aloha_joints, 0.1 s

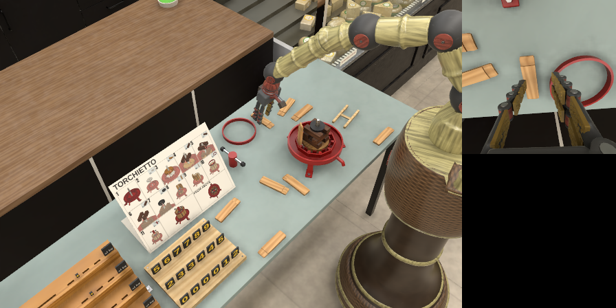R joints 2 35 61 41 -8 31 25, 754 -50 69, 21 -8 -97, 35 94 0, 48. Torso joints 418. Base. Camera 166 1173 1415, 34 -55 -76, -88 -47 -5
[0.041, 0.612, 1.069, 0.708, -0.143, 0.534, 0.432, 0.36, 0.418, 0.000, 0.000, 0.000]

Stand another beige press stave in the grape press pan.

[0.041, 0.610, 1.070, 0.709, -0.143, 0.533, 0.431, 0.36, 0.418, -0.005, -0.034, 0.030]
